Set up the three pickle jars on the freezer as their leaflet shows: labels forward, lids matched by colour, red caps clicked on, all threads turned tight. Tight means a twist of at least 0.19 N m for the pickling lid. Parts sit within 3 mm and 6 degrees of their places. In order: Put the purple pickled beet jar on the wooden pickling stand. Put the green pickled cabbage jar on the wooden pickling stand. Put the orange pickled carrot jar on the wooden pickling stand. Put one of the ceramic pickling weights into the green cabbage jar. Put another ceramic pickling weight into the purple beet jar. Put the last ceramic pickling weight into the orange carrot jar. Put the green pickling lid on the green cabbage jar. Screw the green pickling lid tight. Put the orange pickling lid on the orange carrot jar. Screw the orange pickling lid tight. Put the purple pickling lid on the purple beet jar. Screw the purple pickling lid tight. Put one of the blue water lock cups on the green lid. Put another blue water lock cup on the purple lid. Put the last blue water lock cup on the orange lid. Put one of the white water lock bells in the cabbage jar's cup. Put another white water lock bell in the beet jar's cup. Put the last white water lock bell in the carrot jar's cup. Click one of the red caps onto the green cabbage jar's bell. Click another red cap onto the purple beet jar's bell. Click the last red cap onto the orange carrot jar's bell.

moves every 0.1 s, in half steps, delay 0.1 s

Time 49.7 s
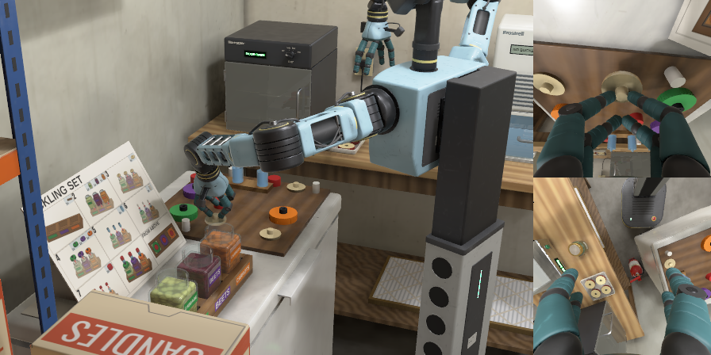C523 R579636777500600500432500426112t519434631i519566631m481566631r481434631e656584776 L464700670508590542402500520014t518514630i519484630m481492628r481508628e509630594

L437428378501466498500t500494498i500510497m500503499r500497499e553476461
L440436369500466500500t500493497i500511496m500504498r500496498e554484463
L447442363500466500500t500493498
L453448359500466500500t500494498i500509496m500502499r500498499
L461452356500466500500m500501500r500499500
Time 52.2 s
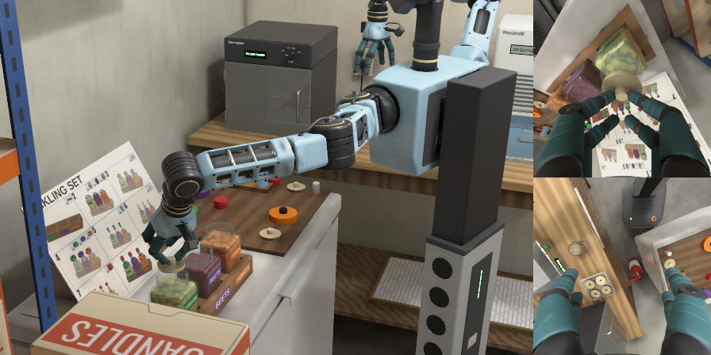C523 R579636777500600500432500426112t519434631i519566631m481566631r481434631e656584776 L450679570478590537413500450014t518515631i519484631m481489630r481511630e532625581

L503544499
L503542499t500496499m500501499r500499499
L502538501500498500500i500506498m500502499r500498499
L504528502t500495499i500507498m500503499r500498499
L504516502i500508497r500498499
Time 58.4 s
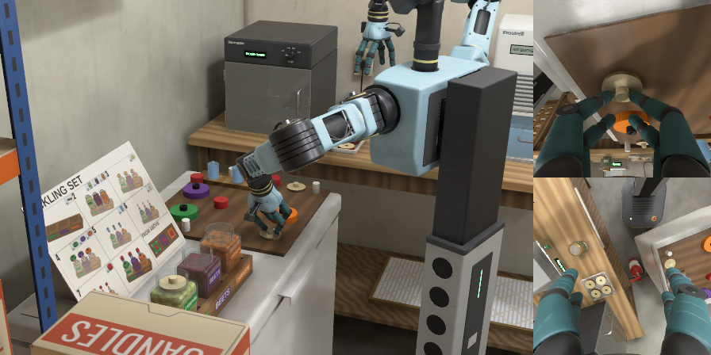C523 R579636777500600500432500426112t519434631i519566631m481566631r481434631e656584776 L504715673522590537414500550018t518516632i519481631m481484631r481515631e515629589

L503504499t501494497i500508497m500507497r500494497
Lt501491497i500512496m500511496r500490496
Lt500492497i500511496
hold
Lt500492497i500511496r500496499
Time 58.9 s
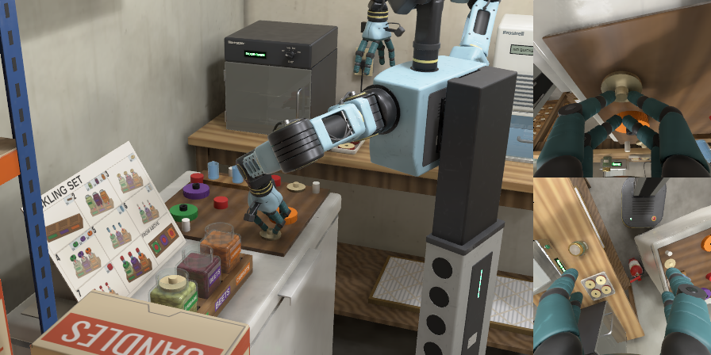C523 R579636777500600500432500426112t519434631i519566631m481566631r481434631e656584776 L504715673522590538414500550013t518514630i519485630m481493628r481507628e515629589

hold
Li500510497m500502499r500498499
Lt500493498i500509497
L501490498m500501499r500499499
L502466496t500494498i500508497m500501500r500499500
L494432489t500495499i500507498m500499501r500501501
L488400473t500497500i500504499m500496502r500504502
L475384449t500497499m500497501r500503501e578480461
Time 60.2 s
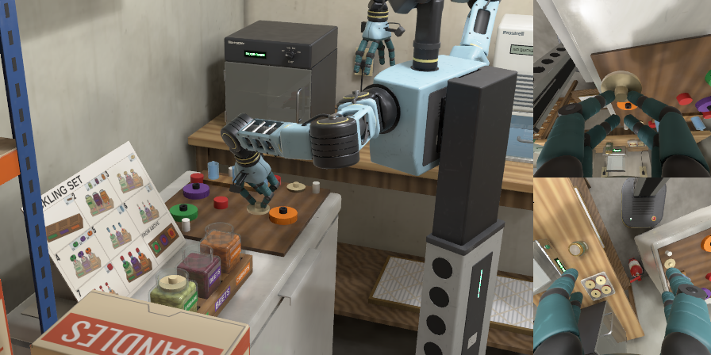C523 R579636777500600500432500426112t519434631i519566631m481566631r481434631e656584776 L493685653521590538413499550015t518514631i519483631m481489629r481511629e537624580

L430448360t500495498i500508497m500503499r500497499
L429456357i500509497r500496499e503504499
L429464357m500503499
L428472355t500495499i500508498
L429482357
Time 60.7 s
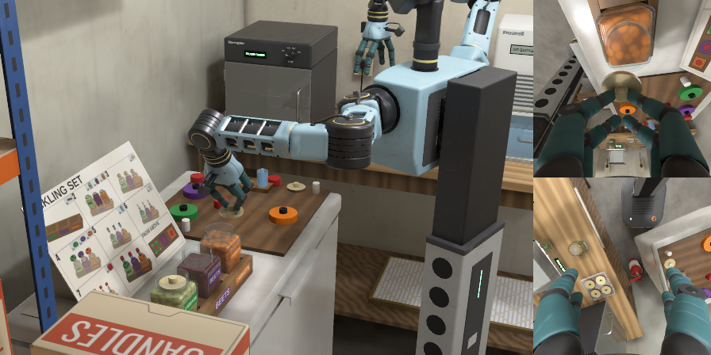C523 R579636777500600500432500426112t519434631i519566631m481566631r481434631e656584776 L476675620522590539414499550014t518514631i519484631m481492629r481508629e538624580

L432492361t500496499i500507498m500499500r500501500
L442504383t500497499i500505498m500498501r500502501
L459518413t500498499i500504498m500497501r500503501
L477522445m500496501r500504501
L491516472t500498500i500503499r500504501
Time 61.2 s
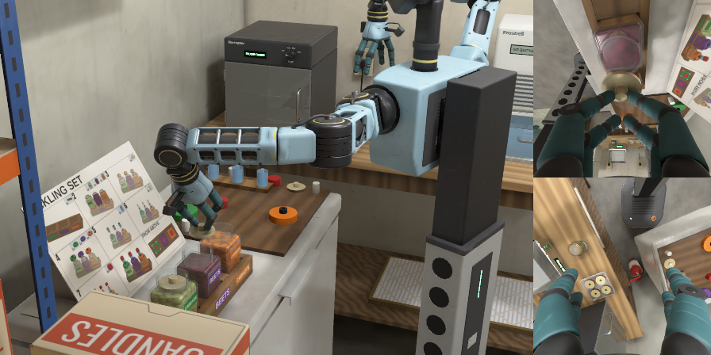C523 R579636777500600500432500426112t519434631i519566631m481566631r481434631e656584776 L465676598522589539414500550014t518514631i519483631m481490629r481509629e529624583

Li501504499r500502501
Lt500496499i501506499m500501500r500499500
hold
L502498501
L502500501t500498499i501504498m500500501r500501500
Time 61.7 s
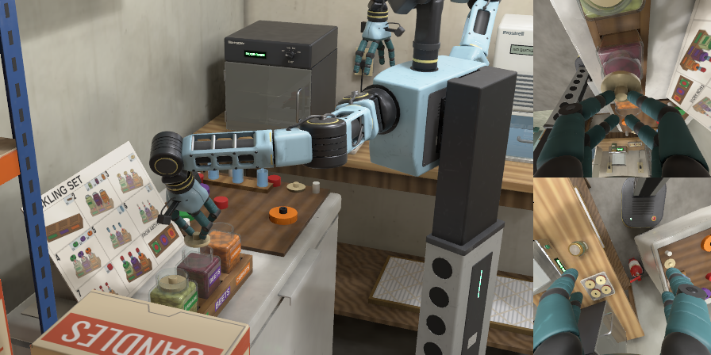C523 R579636777500600500432500426112t519434631i519566631m481566631r481434631e656584776 L464677596522590538414500550014t518514631i519483631m481489630r481511630e528625583

L502516501i501503499m500499501e498510499
L501532503i501503499m500498501
L501542503i501503499
L502542501r500501501
L502540501i500502499m500499500
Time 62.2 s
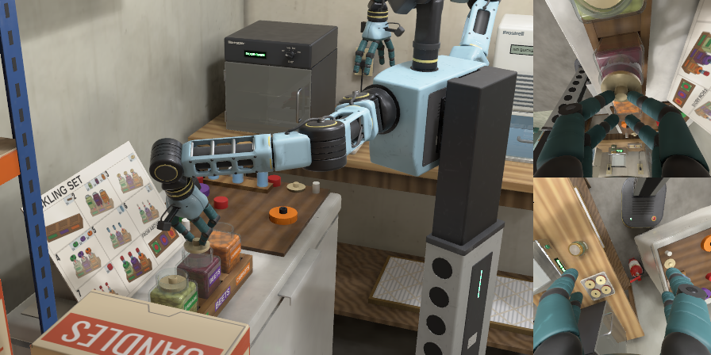C523 R579636777500600500432500426112t519434631i519566631m481566631r481434631e656584776 L464683596522590538414500550015t518514631i519483631m481488631r481512630e528626583

L504534500
L504522500
Lt500499500
Li500501500
Lt500501500i500499500m500499500r500501500
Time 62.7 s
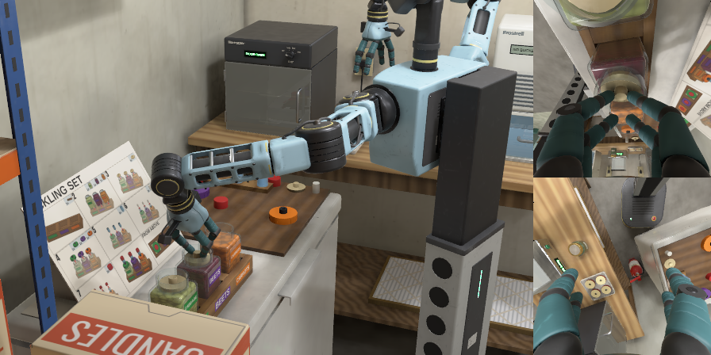C523 R579636777500600500432500426112t519434631i519566631m481566631r481434631e656584776 L464689596522590538414500550016t518514631i519482631m481487631r481513631e527627583

Lt500503500i500496500m500497500r500503500
Lt500505500i500495500m500495500r500506500
Lr500505500
Lt500503500i500496500m500497500
Lt500503500
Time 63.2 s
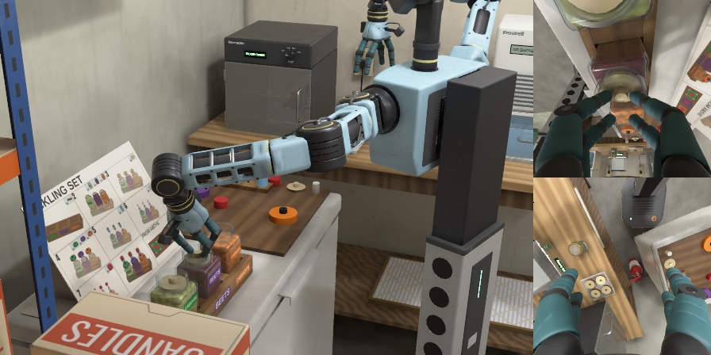C523 R579636777500600500432500426112t519434631i519566631m481566631r481434631e656584776 L464689596522590538414500550023t518518631i519479631m481482631r481519631e527627583

Lt500503500i500496500
L502500501t500504500i500496501
Li500495501
Lt500504501
Li500494501
Lt500505501
hold
L502490501t500505502i500493502
L502470501
L508454517t500509501i500490501m500496500r500504500
L519444544t500506500m500495500
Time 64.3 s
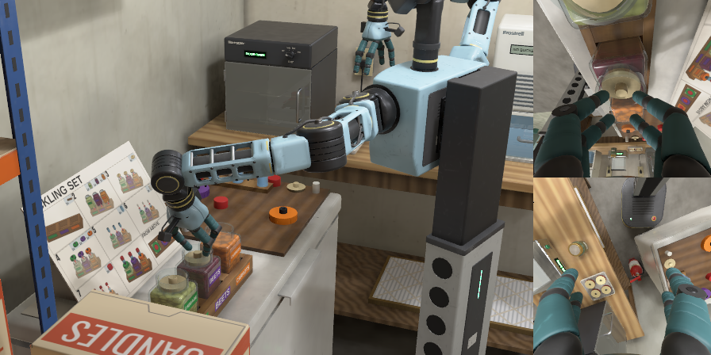C523 R579636777500600500432500426112t519434631i519566631m481566631r481434631e656584776 L464685597522590538414500550034t518524632i519473632m481481631r481519631e528626583

L534448579t500501499i500502499e536492488
L548460615t500497499i500506499e539496487
L557474639i500507499r500501500
L562486652
L563494655
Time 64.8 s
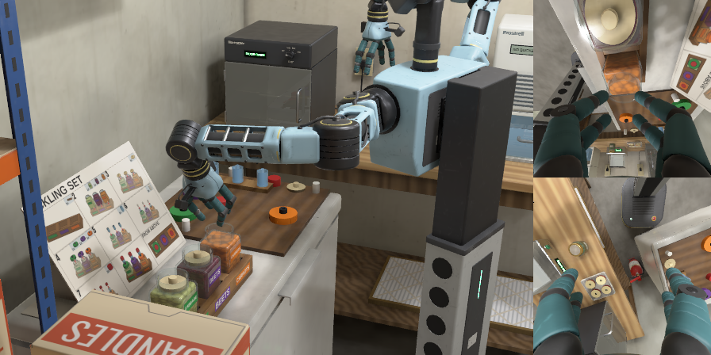C523 R579636777500600500432500426112t519434631i519566631m481566631r481434631e656584776 L474677623521591537414500550031t518523631i519476631m481477631r481523631e535624581

L565500655e497500501
L565506655e480506506
L566512658e465510510
L565516655e448512518
L564518657
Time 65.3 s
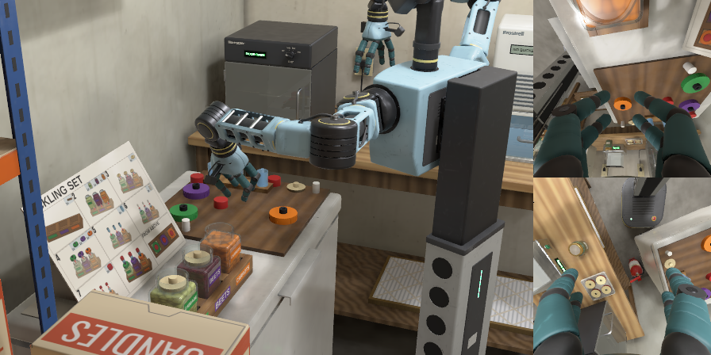C523 R579636777500600500432500426112t519434631i519566631m481566631r481434631e656584776 L486679653522591536414500550030t518523631i519477631m481477631r481523631e530625582

L563522655
L565526655
L566528654
L566532654
L564534653
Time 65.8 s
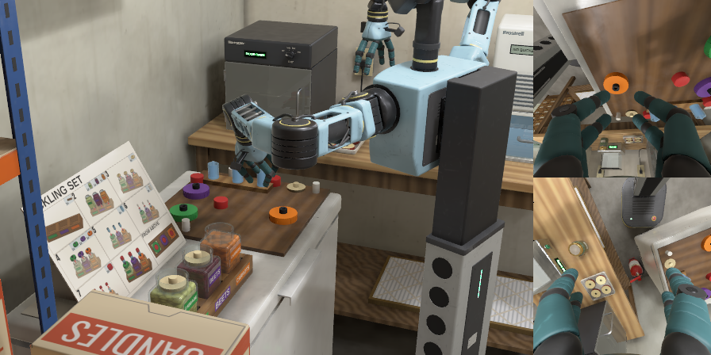C523 R579636777500600500432500426112t519434631i519566631m481566631r481434631e656584776 L499685686522591536414501551030t518523631i519477631m481477631r481523631e509629593

L564536653
L564540653
L564544653e420560650
L563548650e438554654
L563552650e457552661
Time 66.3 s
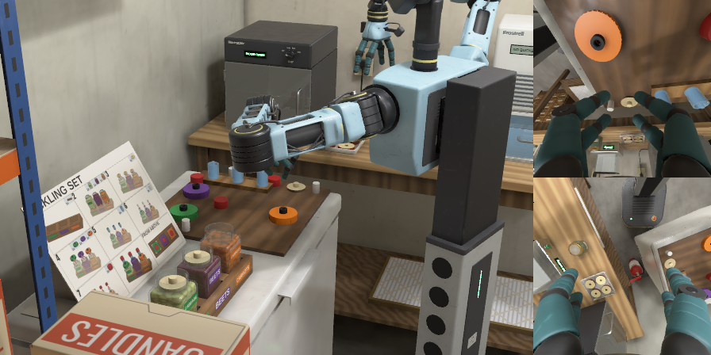C523 R579636777500600500432500426112t519434631i519566631m481566631r481434631e656584776 L512696722523590537414501551030t518523631i519477631m481477631r481523631e490642623

L561556645e476550656
L559560635e495550650
L549560613e506540622
L538554586
L524540553
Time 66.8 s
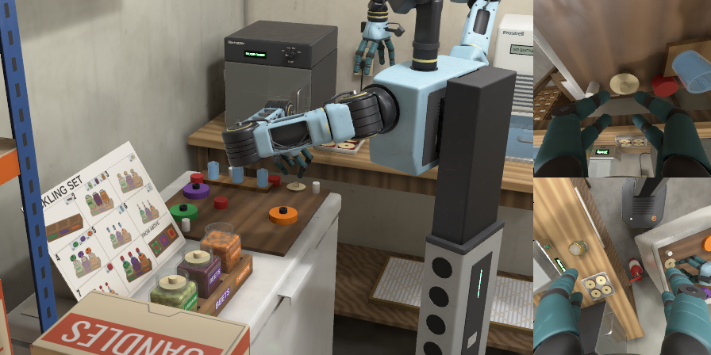C523 R579636777500600500432500426112t519434631i519566631m481566631r481434631e656584776 L522707746523590537414501551030t518523631i519477631m481477631r481523631e488652652

hold
L506510507
hold
L500500500503500499500
hold
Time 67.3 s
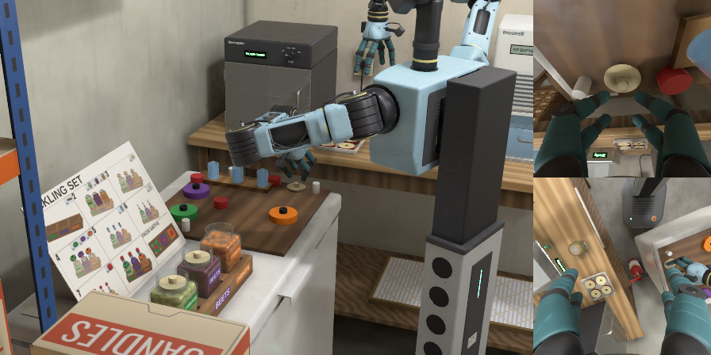C523 R579636777500600500432500426112t519434631i519566631m481566631r481434631e656584776 L523710749522590538414500550030t518523631i519477631m481477631r481523631e489653655

hold
L499510497
L500520496
L500528496
L502528496
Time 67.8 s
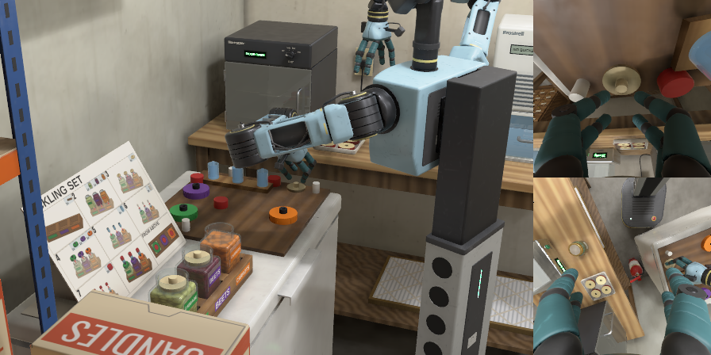C523 R579636777500600500432500426112t519434631i519566631m481566631r481434631e656584776 L523713749523590538414500550030t518523631i519477631m481477631r481523631e489654655

L502520496
hold
L501504498
Lt500495500i500504500m500504500r500495500
Lt500491500
